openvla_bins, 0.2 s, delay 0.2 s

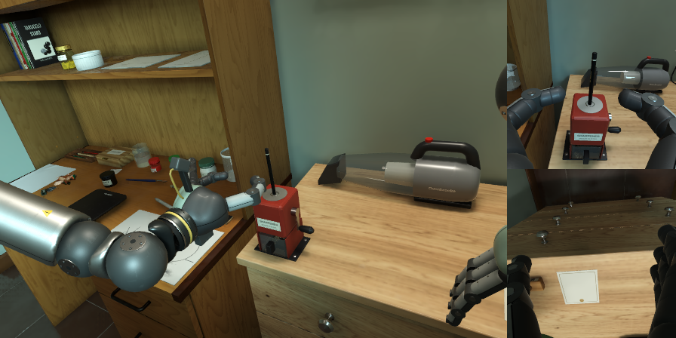R 330 184 421, 16 88 46, -84 -12 52, 126, tips 0 -75 145, 23 74 147, 0 74 147, -23 74 147. L -25 15 621, 55 -46 70, 82 12 -56, 52, tips 0 36 134, 23 -102 130, 0 -33 134, -23 -102 130. Camera 518, -16 -88 -46

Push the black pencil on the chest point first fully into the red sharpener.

128 128 128 128 128 128 255 128 128 128 128 128 128 128 128 128 128 128 128 128 128 128 128 128 128 120 128 128 128 128 128 128 128 128 128 128 128 128
